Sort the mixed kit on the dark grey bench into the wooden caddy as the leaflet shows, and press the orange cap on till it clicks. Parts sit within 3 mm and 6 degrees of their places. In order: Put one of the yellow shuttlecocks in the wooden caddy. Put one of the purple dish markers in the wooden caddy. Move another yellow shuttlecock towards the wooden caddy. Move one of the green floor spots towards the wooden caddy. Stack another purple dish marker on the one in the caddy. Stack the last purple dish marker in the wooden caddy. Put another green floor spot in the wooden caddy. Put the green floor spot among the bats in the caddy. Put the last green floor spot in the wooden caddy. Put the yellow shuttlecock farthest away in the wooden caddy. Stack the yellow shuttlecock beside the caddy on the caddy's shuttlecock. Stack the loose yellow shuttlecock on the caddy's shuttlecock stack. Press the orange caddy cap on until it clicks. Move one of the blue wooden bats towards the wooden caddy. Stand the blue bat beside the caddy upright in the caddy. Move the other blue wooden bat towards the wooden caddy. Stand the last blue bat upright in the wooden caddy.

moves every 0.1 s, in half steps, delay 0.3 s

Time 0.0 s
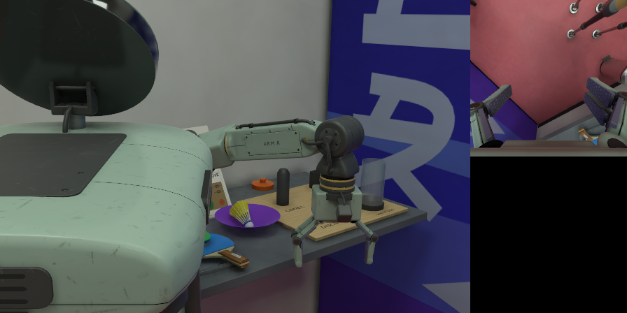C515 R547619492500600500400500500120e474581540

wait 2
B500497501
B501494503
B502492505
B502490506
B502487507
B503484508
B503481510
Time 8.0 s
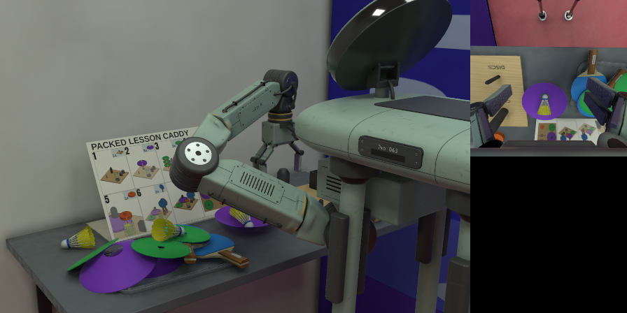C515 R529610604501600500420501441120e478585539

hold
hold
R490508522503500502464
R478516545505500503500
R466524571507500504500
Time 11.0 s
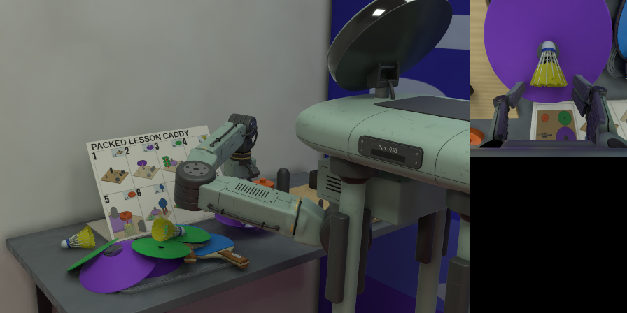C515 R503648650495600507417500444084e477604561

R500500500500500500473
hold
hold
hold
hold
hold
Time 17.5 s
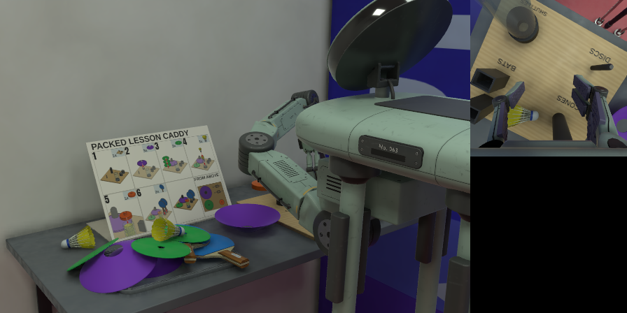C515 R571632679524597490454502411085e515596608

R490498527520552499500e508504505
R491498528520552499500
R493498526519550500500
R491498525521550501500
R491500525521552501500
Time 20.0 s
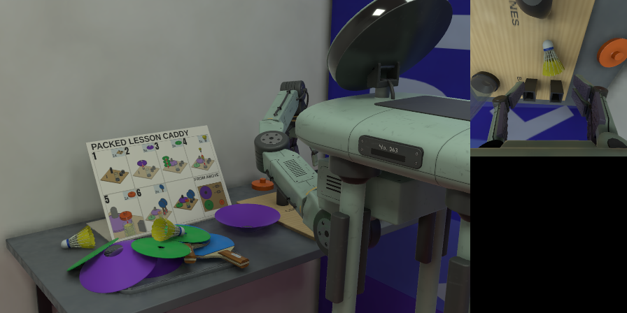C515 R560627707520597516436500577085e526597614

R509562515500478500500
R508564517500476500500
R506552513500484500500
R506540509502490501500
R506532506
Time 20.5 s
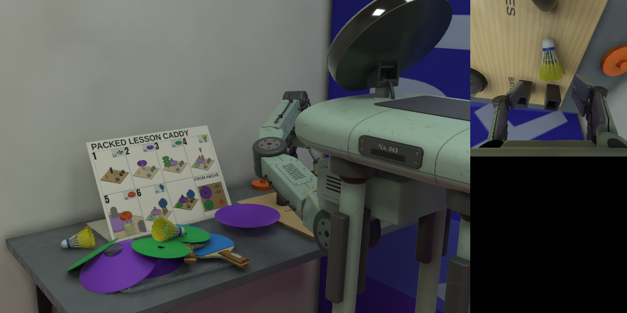C515 R562637709518597519427500568085e525601614

R505528508500498500500
R505530508
R506526506e503506502
R503516502
R500504500
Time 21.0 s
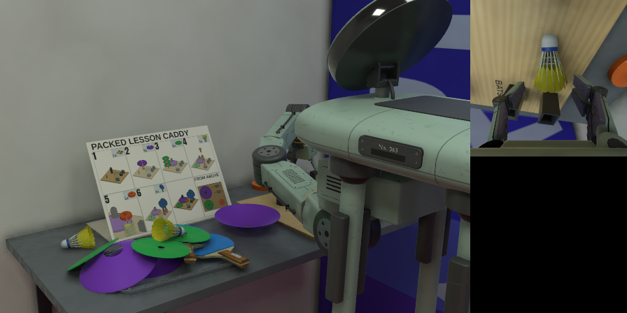C515 R563648712516597520422500563085e525608616

hold
R500500500500500500472
R500500500
hold
hold
hold
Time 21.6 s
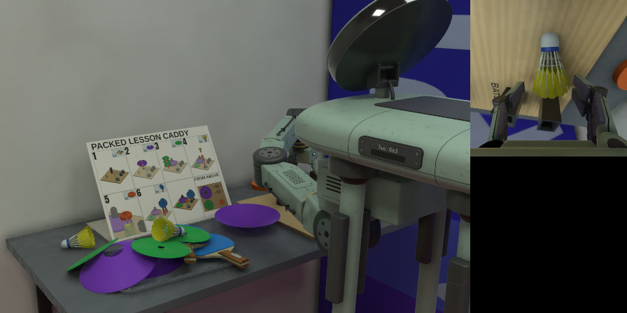C515 R564650712516597520422500563085e525608616

hold
hold
hold
R500476500
R500452500
R505436496500498500500
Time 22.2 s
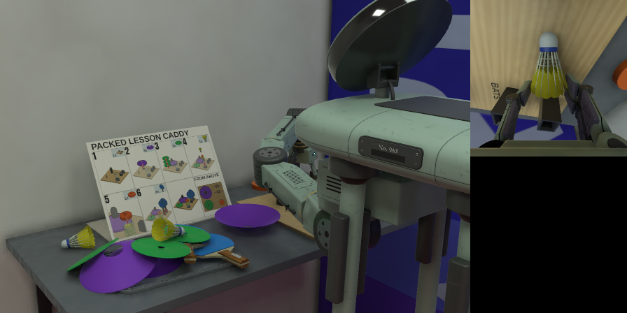C515 R564650712516597520422500563059e525608616

R513434492500496500500
R537432476499488502500
R559438460499480502500e499458490
R577472447500474500500e488470490
R575508446500472500500
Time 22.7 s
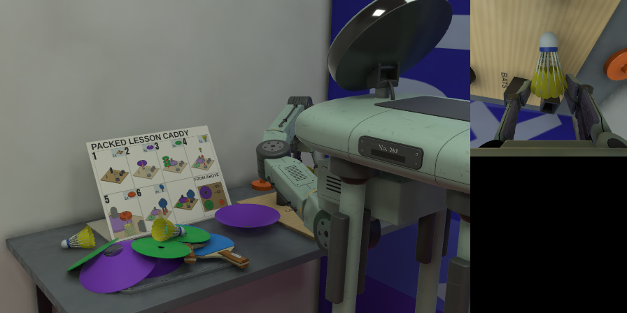C515 R565638711516597520421500561059e528603616

R561528458498478499500
R540528471498484499500
R519518486
hold
hold
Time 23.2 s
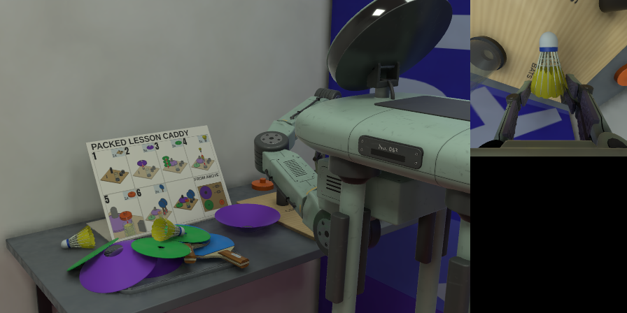C515 R583634699510597523409499542059e525598614

hold
hold
R502524501
R502548501
R499560502
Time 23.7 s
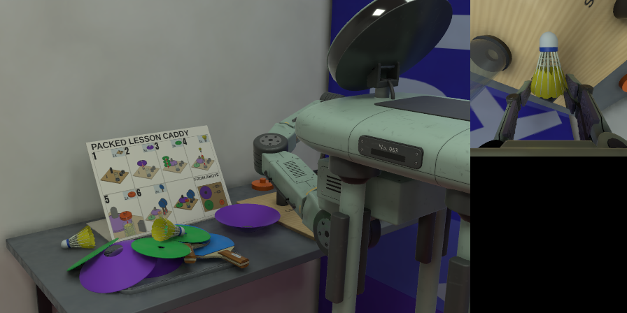C515 R584635698510597523409500540059e525599614

R500554500e490522501
R500544500
R500532500500500500523
R500518500
hold
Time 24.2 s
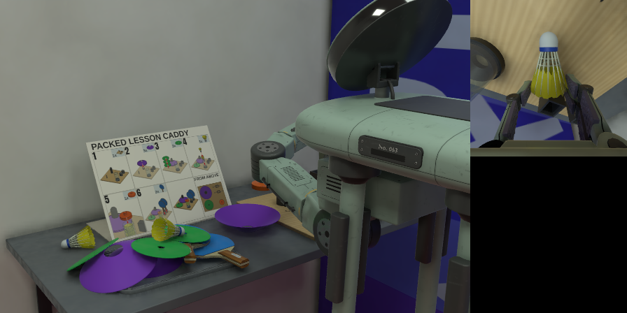C515 R584646698510597523409500541059e523604614

hold
hold
hold
hold
hold
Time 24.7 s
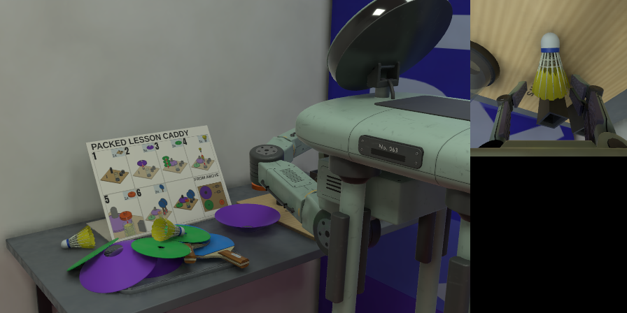C515 R585650698510597523409500541082e523606614

R500496500
R500482500e498482499
R500466500e498464499
R500452500e500452500
R500448500e500450500
R500446500e500450500
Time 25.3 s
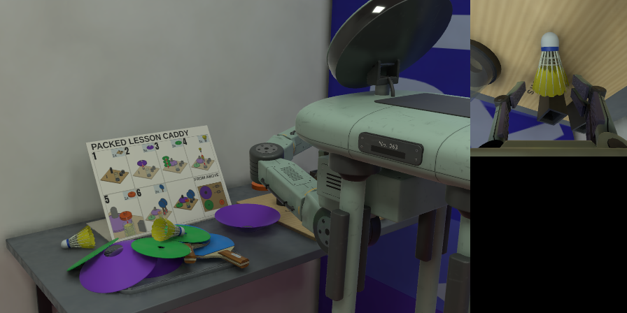C515 R585648698510597523409500541082e523605614

R500450500e500452500
R500464500e498458499
R500482500e497474498
hold
hold
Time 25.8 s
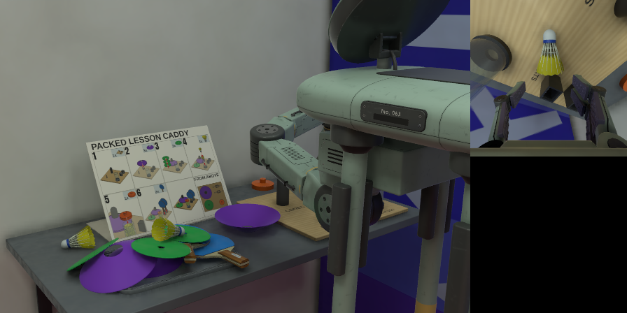C515 R585633698510597523409500541082e523590614

hold
hold
R490494482502500508460
R478488457504498517460
R465480429507496526460
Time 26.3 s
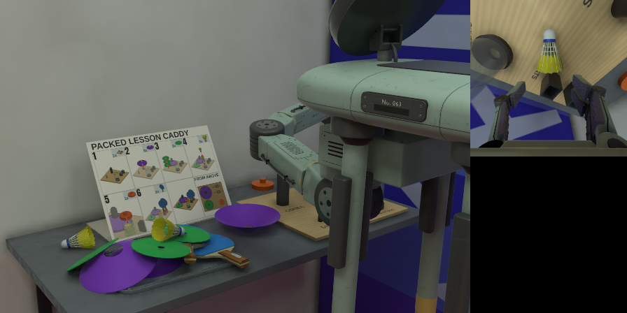C515 R584633698510597523409500541082e522589614

R455476411509496534460e458444461
R449478402509496542460e463434457
R448482397508494543463e471438460
R448488397508494543500e481444464
R445494393507494545500e487446465
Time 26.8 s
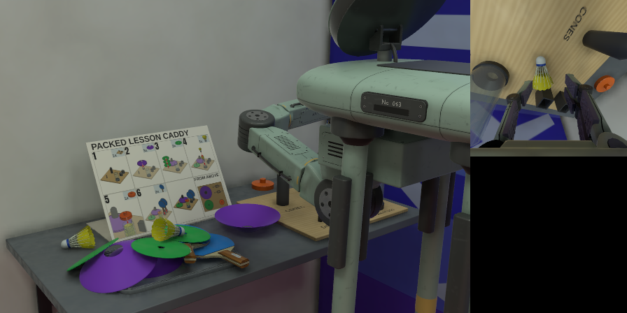C515 R575628679485594530411474537050e513577606

R444500392507494545500e496448469
R447506394505492544500e505452477
R449520398506492542500e510466488
R448532400504492541500e514480500
R453544407504492538500e523494515
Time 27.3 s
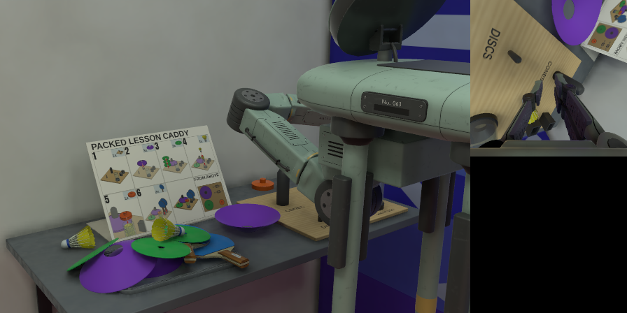C515 R562627654452580536425442530022e509566598

R460548419504492534500e532506528
R470542435501494527500e531512530
R480528458501496517500e524512522
R489516476501496510500
hold
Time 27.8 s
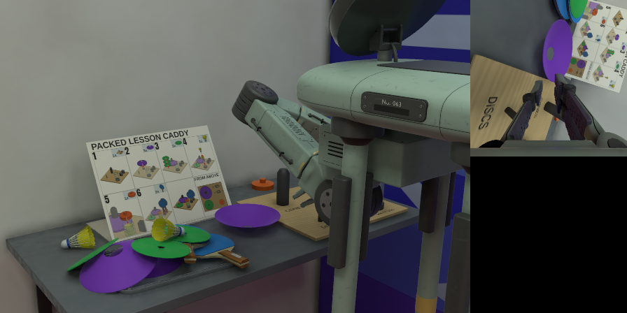C515 R549638629426556536448417522022e515562600

hold
R500500500498500499500
hold
hold
hold
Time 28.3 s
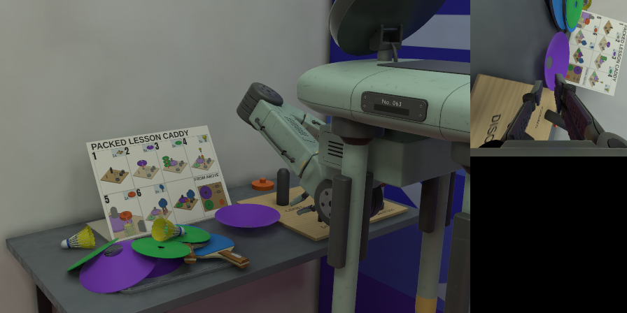C515 R548639626423552535452415520022e517563602

R486514503
R471528505499500502500
R458538506
R452538507
R460532507
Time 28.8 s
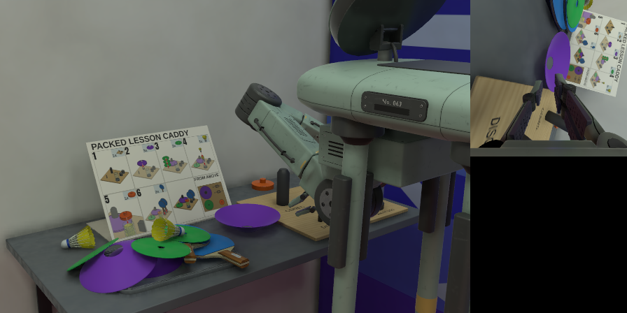C515 R545642626422553535452415521022e514565601

R470524506500500500500
R476520508e491500492
R477516509
R480514509
R481512507
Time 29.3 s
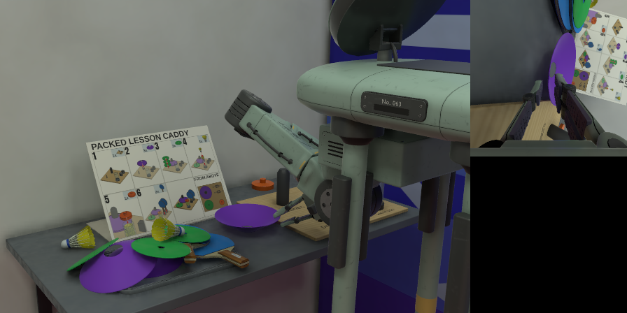C515 R535650629422552535452415521022e509567598

R488508504
R496502502
hold
R500500500500500500478
R500500500
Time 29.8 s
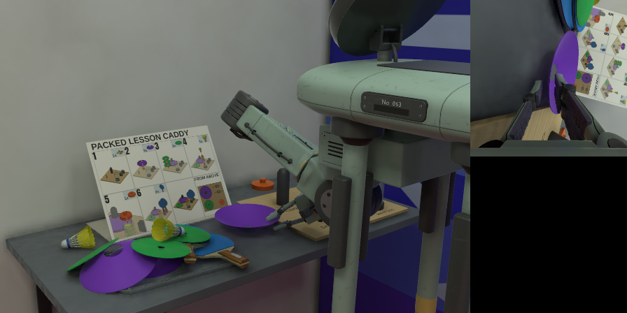C515 R531653630422552535452415521022e507568597

hold
hold
hold
hold
hold
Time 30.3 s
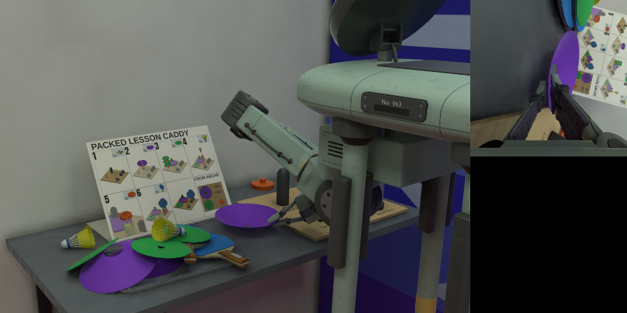C515 R531653630422552535452415521005e507568597

hold
hold
hold
R500476500
R500450500
R500430500499500502500
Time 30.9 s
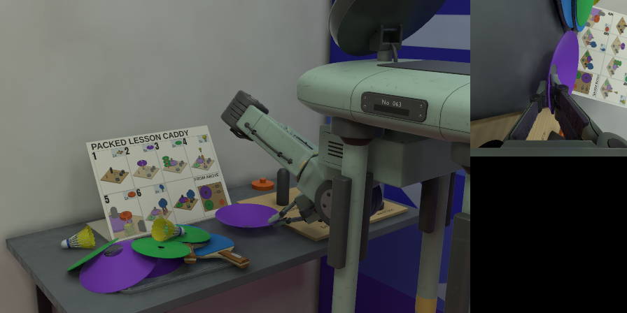C515 R531653630422552535452415521004e507568597

R500424500498502503500e487460461
R499418504493510507500e483466456
R499410509487520513500e478472453
R500398512481530521500e477468447
R499396516479538525500e480466439
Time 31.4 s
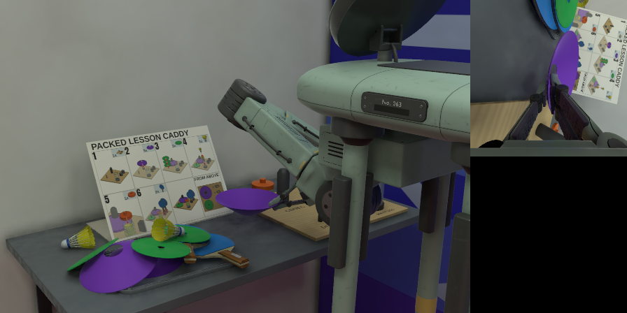C515 R532638630422552535453415524004e505560590

R501392517477542528500e473474435
R499394516477542528500e470484433
R501390517474542529500e468492432
R500394519476542530500e463512443
R499408521478542531500e467512448
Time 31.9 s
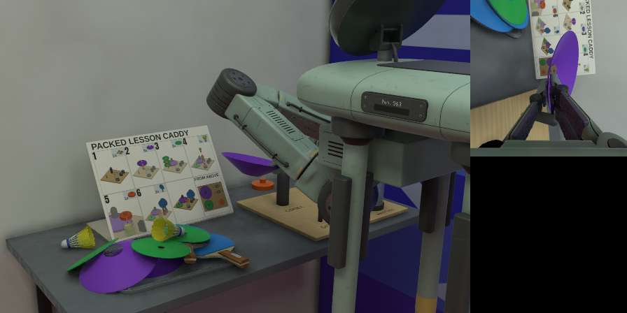C515 R532608634428545552485416553004e497551571

R495426523479540532500e472516458
R495440526482538536500e474522466
R493458526483536537500e477522469
R490472530484536540500e473530475
R490478530484536540500e469538478
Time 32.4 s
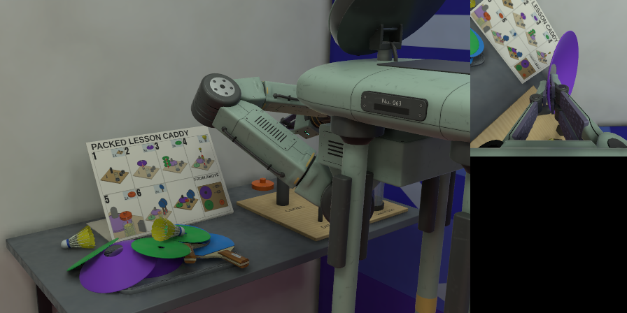C515 R532586639437540567526430566004e490553559

R490486530487536539500e470548480
R490490530486536541500e472546477
R490494530487534542500e473552480
R493496529489532543500e476542475
R493498526491532544500
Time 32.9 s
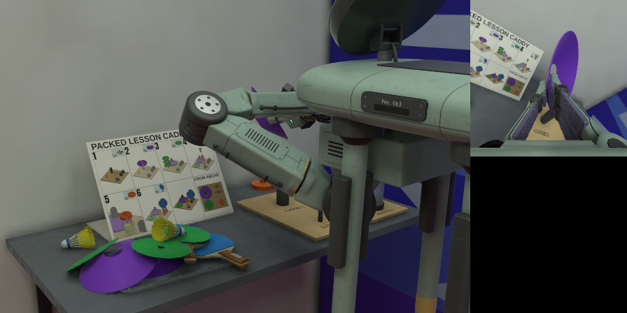C515 R529580648450530582571460558004e481564552

R494498524492532545500
R495500523494530546500
R496502524494530549500
R499504521496528547500
R500506519497528548500e493516467
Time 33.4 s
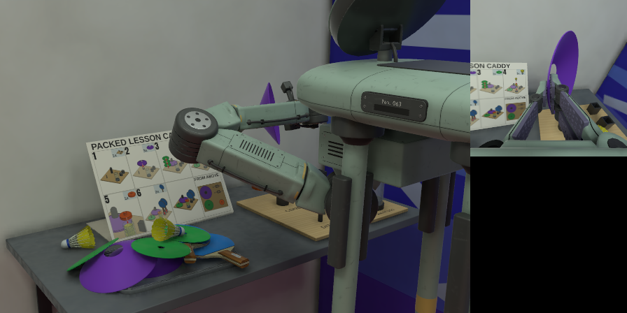C515 R527579655465520592593499536004e478570543

R501508517499526549500e486534477
R499512516502524549500
R501516513503524550500
R505520510505524551500
R506526509507522552500
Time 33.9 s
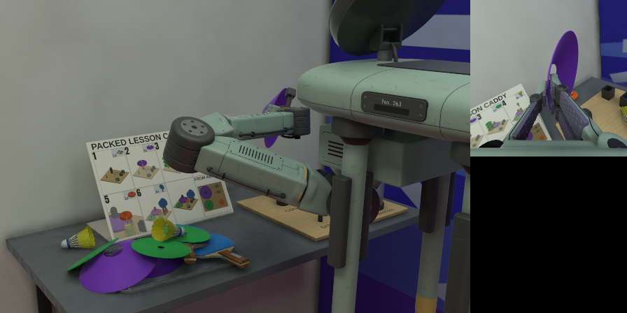C515 R527581660481510598590541513004e476574535

R507532507508518550500
R509536504509518549500
R512540500511518550500
R513542499512516551500
R516546498514516552500e492542495
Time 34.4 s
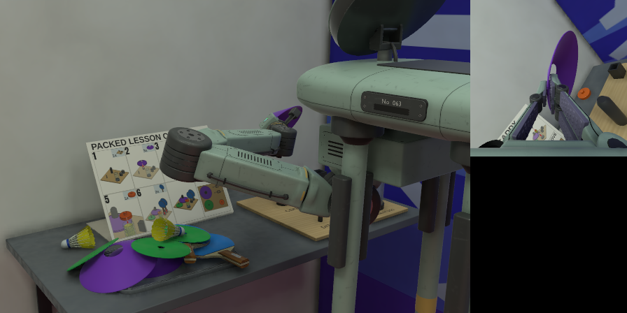C515 R529587662497499600566575503004e475577530

R517548496515516550500e491546492
R516548494516514549500
R516548494514514548500
R514542497512512541500
R508524498507508526500
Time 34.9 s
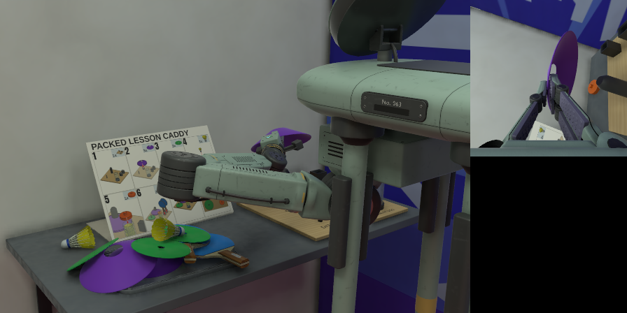C515 R532599661514489598526596507004e473588529

hold
R500500500
hold
hold
R500520500
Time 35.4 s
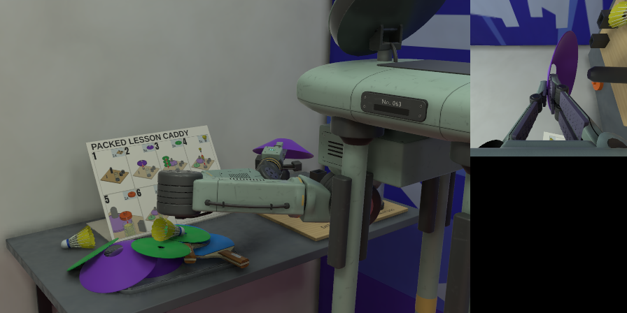C515 R535606661524486596503599513004e472596527

R500540500
R499554502501500498500
R499560502
R499564502
R499562502
R499554502
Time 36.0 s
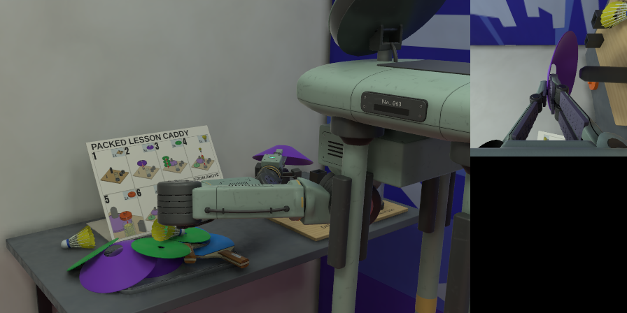C515 R534613661524486596503599514004e471604527

R500542500
R500534500e509540494
R500528500e509536494
R500528500e508530495
R500524500500500500514e507522497
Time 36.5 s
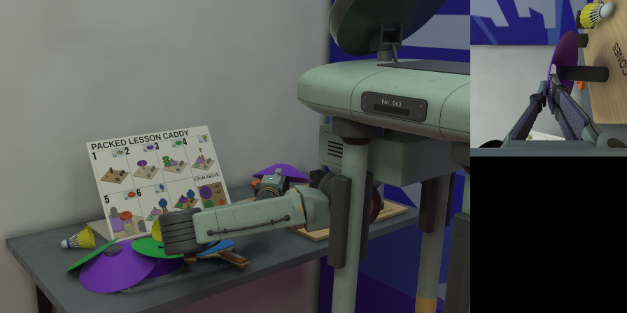C515 R534629661524486596503599514004e474621526

R500514500
R500506500
hold
R499500497
R495502482
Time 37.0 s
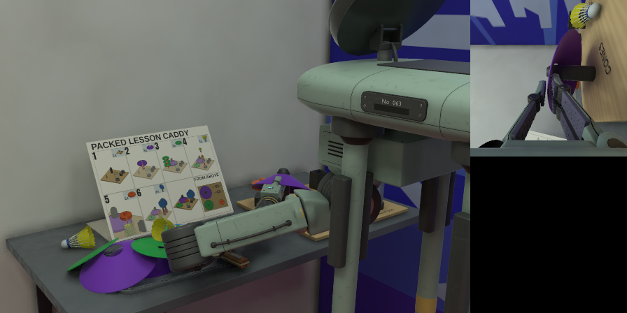C515 R534634661524486596503599514013e475626525

R491502466
R488492459
R490480465
R495470478
R498466489
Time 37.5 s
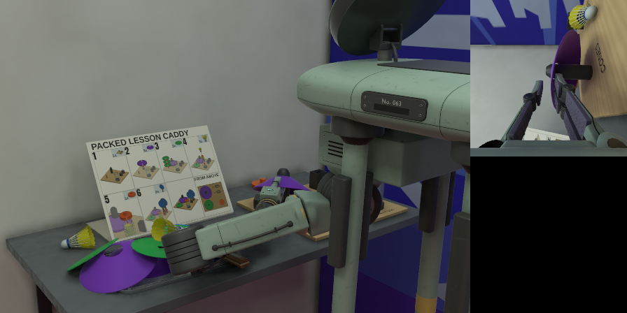C515 R533635657524486596504599514020e476627521

R499476497
hold
hold
hold
R479498484488504492540
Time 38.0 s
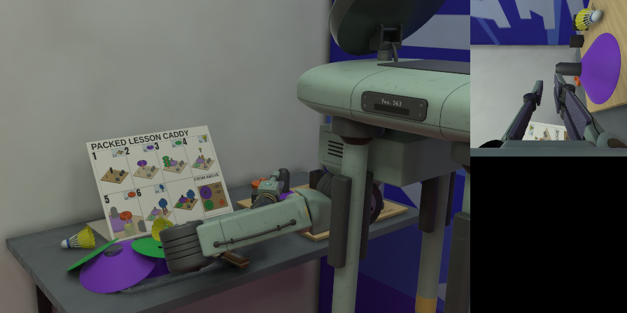C515 R532628652524486596503599513020e475621515

R459496468476508482540
R438492455468510477540
R430492450461512475540
R423494445456512472540
R421494442455510471540e530482431
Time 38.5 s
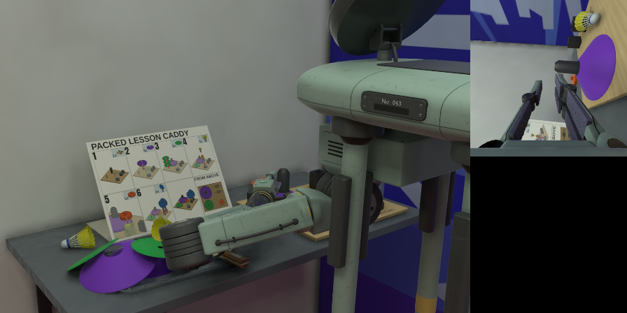C515 R526628648527495596512599502031e478616503

R422492440455508471532e521458449
R424490441454506472500e514444464
R423492443454504475500e506430480
R423492443453500477500e504420493
R423490443451498476500e504418498
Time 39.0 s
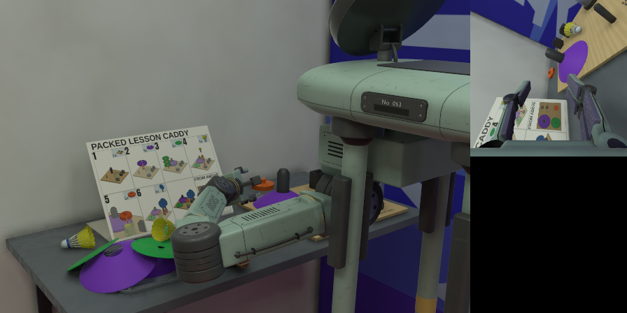C515 R508626634536522591533588466070e484611488

R423490443450496477500e502416508
R424492444451494480500e501412520
R422492444450492482500e500414529
R420492443449492483500e499418538
R421492442450490485500e499426542
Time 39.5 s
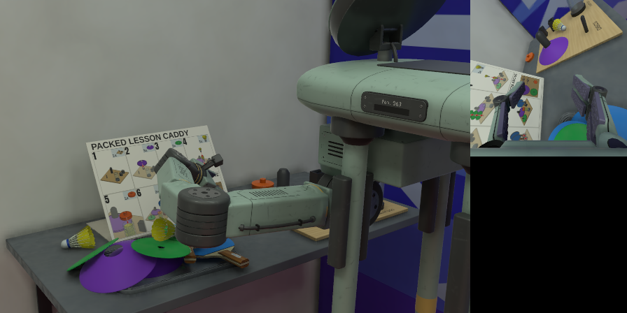C515 R486623617545552573551552432084e486587486

R423492443451486487500e495446544
R423492443449486491500e486480543
R421492442448484492500e480490549
R422494444448482495500e479496551
R420492443447480497500e481486559
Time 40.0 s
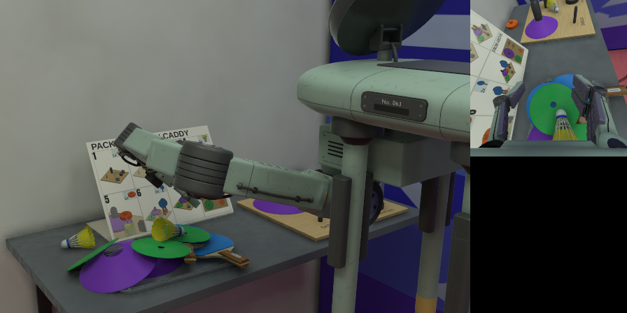C515 R468621603548571552563514423084e486573494

R423494445449482498500e485478567
R437496454458486499500
R452496467468490501500
R475498484483494501500
hold
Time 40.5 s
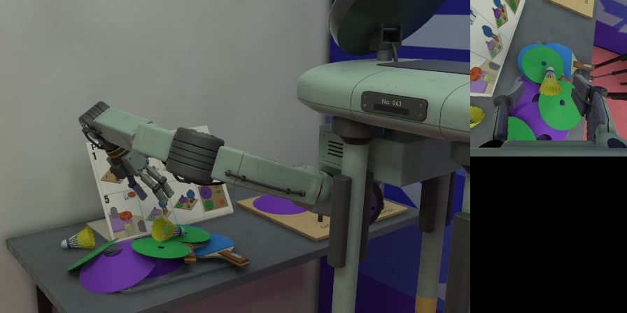C515 R445619586546586520575474439084e481569511

hold
hold
hold
R510522499500502500500
R523544501
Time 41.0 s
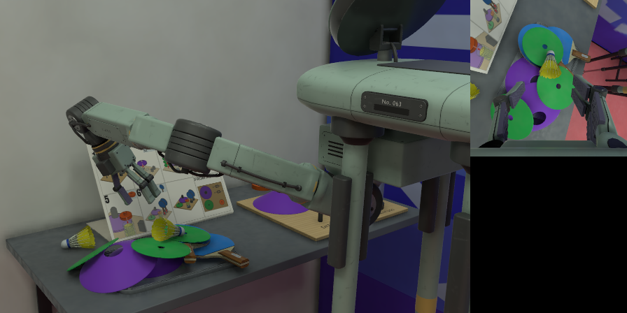C515 R441618582546588513577468445084e480568514

R531560501503504499500
R532562502503504499500
R528554504e500514481
R521538504501502498500e500510488
R517528504e500508493
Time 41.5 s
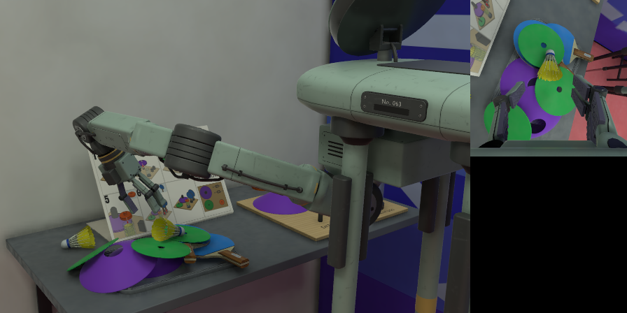C515 R446628582546588512576469443084e480572509

R515528503
R514528504
R512524503
R509514501
hold
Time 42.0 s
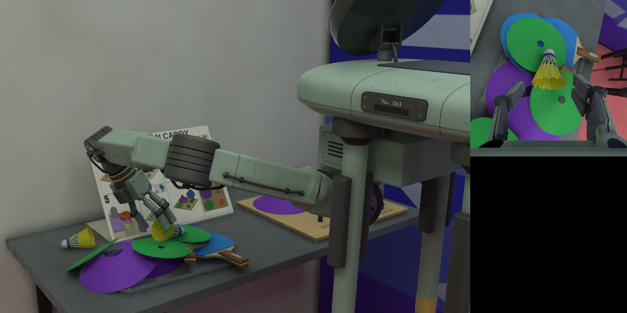C515 R451638583547588512575468442084e480574507

R500500500
R499500502500500500473
hold
R500500500
hold
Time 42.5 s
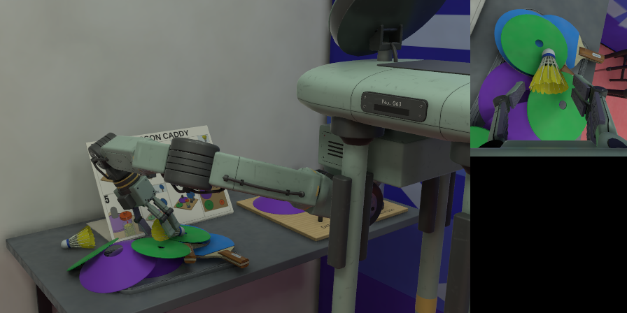C515 R452640584547588512575468442084e480575506

hold
hold
hold
hold
hold
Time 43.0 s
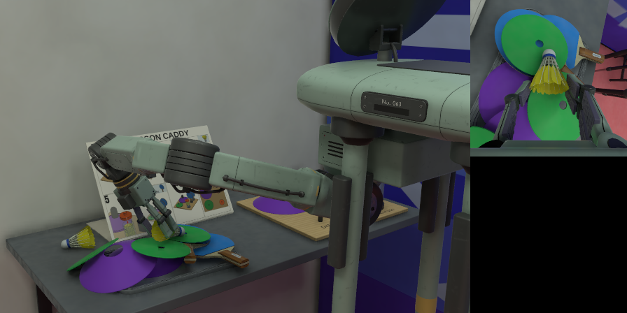C515 R452640584547588512575468442063e480575506

hold
R500476500
R502454501
R514442511503506502500
R532452528506514502500
R558478554509524501500e492512512
R581504574514532500500
